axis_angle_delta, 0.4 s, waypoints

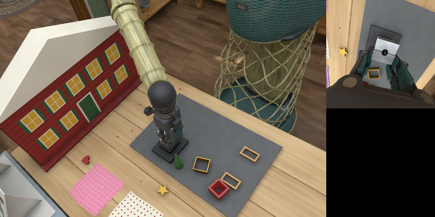R 784 144 122, 1 -1 -100, -99 -12 -1, 42. Base. Camera 1079 629 992, -32 -54 -78, -72 67 -17

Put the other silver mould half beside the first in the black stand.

position: 0.0 0.0 -0.5; gripper: 3.3
